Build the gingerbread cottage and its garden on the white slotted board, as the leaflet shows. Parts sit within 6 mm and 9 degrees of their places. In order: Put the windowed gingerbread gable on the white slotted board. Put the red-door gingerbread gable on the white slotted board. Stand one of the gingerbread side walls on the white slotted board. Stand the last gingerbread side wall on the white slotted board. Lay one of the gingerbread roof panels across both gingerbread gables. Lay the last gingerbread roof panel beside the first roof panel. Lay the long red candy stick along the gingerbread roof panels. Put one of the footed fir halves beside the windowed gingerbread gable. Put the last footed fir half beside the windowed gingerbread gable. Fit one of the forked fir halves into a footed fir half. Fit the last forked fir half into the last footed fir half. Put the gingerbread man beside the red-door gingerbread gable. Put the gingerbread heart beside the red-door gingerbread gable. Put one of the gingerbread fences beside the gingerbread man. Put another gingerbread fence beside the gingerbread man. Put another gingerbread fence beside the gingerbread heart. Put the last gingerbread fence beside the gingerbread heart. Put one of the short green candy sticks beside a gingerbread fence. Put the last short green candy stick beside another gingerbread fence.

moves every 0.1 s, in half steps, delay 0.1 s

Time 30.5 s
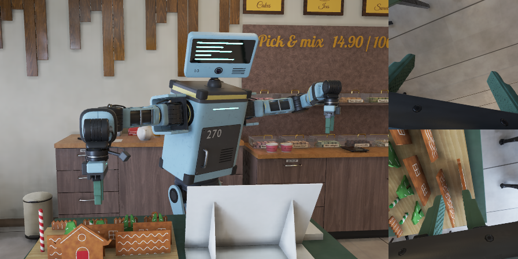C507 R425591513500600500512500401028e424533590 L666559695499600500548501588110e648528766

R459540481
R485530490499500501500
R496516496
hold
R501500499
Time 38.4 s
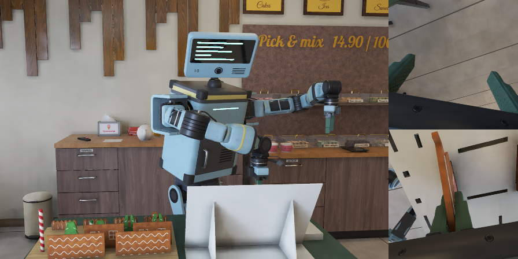C507 R567615613500600500509500400007e501538578 L666559695499600500548501588110e648528766

R500510500
R500510500
R500512500
R500512500
R500510500500500500507
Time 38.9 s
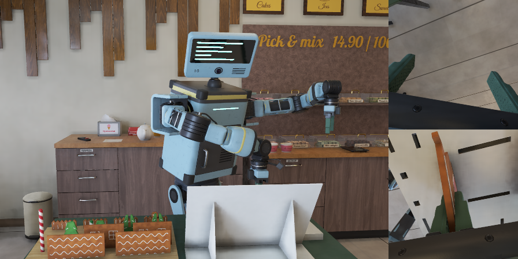C507 R567618613500600500509500400007e501540578 L666559695499600500548501588110e648528766

R500506500
hold
R500502500
hold
hold
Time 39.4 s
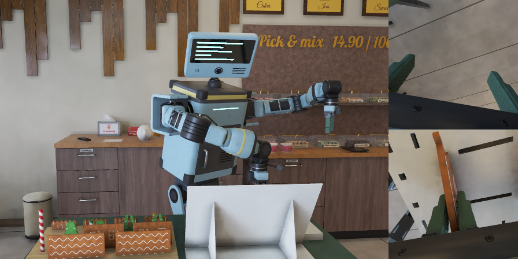C507 R567620613500600500509500400014e501541579 L666559695499600500548501588110e648528766

hold
hold
hold
R500488500
R500472500
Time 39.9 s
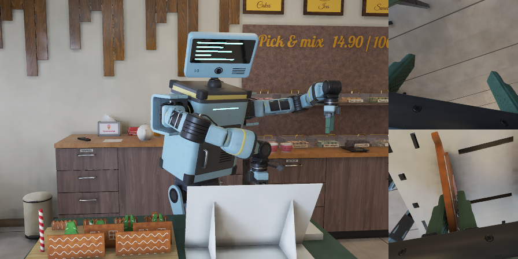C507 R567619613500600500509500400014e501540578 L666559695499600500548501588110e648528766

R500446500
R500428500
R499424499e492452497
R493432496
R472452482
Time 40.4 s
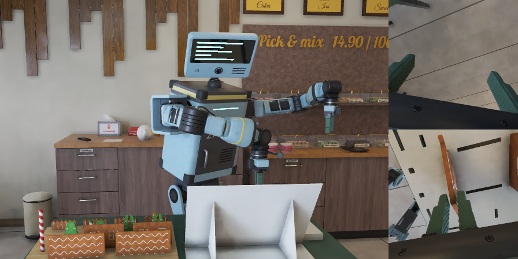C507 R567603613501600500509500400014e498530577 L666559695499600500548501588110e648528766

R448470466500500500514
R429482454
R418490446500498500500
R414496444
R414498444e395498500
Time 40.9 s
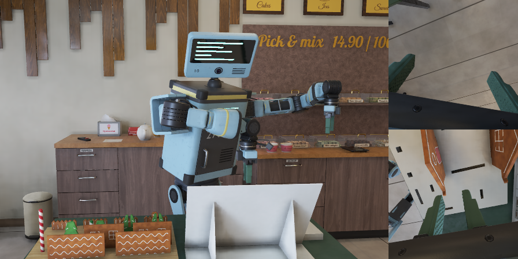C507 R549596601501600500510499401028e474528574 L666559695499600500548501588110e648528766

R412502443e397498507
R412504443
R414506444
R414506444499498501500
R412508443
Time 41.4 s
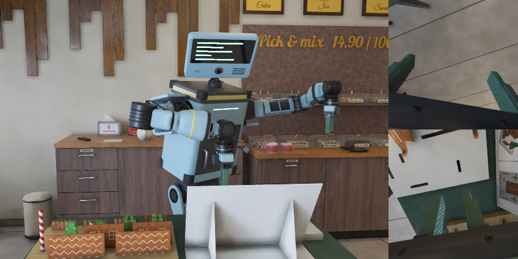C507 R525597585501600499510499401028e446530578 L666559695499600500548501588110e648528766

R412510443
R414510444
R414510444500498500500
R412512443
R414514444
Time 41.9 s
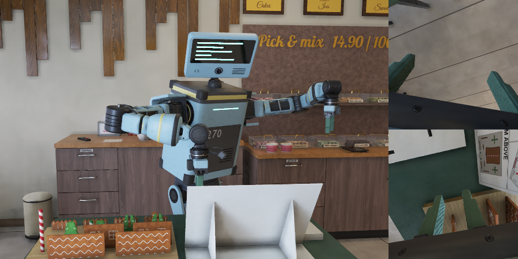C507 R501599569501600499512499401028e424534590 L666559695499600500548501588110e648528766

R415516443
R416518444
R414522444
R418524446500498500500
R425528450
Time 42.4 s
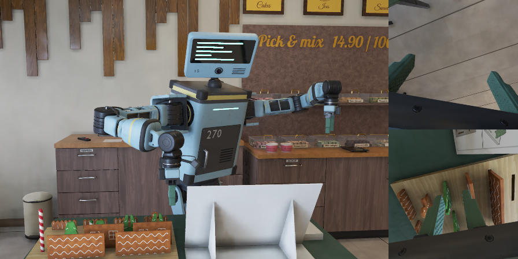C507 R477605553501600500512499401028e414536599 L666559695499600500548501588110e648528766

R436532459
R462532475499500501500
R485526490
R496514496
R500504500
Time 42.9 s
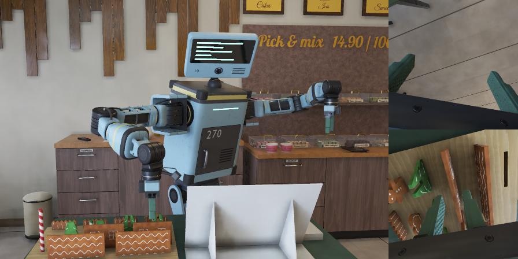C507 R466613546501600500513499401028e413536600 L666559695499600500548501588110e648528766

hold
hold
R500512500
R501524501
R501536501
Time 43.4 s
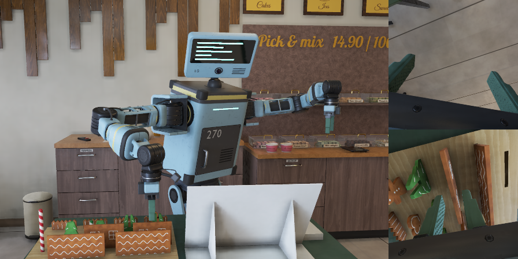C507 R466614546500600499513499401028e413536599 L666559695499600500548501588110e648528766

R500542500
R500534500
R500520500
R500508500
hold
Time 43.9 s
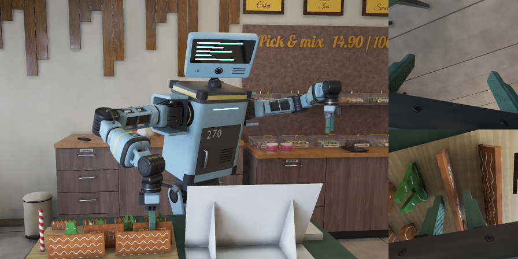C507 R466623546501600499513499401028e415537597 L666559695499600500548501588110e648528766

hold
R500500500500500500479
hold
hold
hold
hold
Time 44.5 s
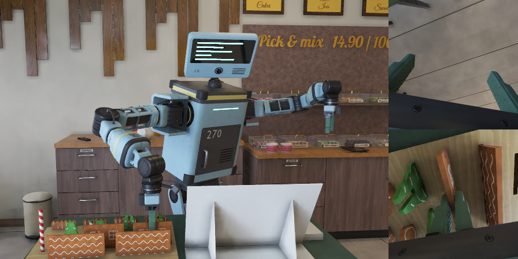C507 R466623546501600499513499401007e415537597 L666559695499600500548501588110e648528766

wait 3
R500488500
R500476500
R500460500
R501444501
R508424503500498500500
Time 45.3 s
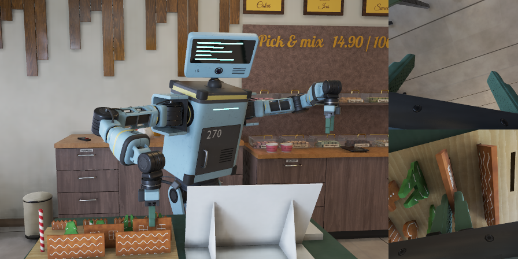C507 R466616546501600499513499401007e413536599 L666559695499600500548501588110e648528766

R517412506500494500500
R535410514500488500500
R552418522501480501500
R567428527501474501500
R574438531500472500500
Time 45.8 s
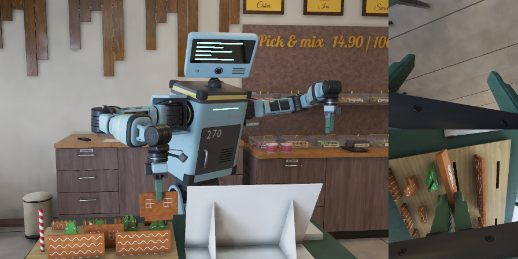C507 R475593550500600499525499403007e414534598 L666559695499600500548501588110e648528766

R580446534500472500500
R587452536500472500500
R588462537500472500500e552484459
R592466539503470500500e560482456
R594472540501470499500e563478459
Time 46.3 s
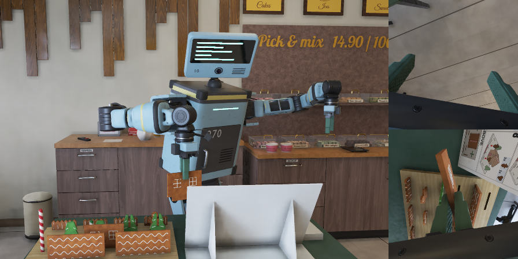C507 R498579560500600499550499413007e427531588 L666559695499600500548501588110e648528766

R594480540500472500500
R595480539500472500500
R594488540501472499500
R594492540501472499500
R595496539500472500500
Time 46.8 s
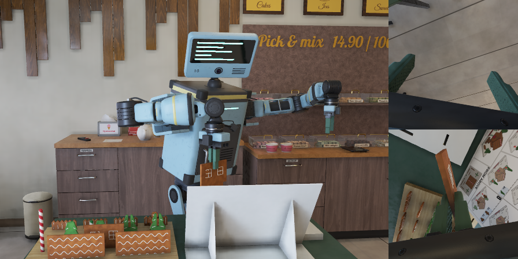C507 R524574571501600500572499430007e449527578 L666559695499600500548501588110e648528766

R597500540500472500500
R595504542500472500500e594488485
R595510542500472500500e594490491
R594514540499472499500e595498498
R594518540500470497500e595504504
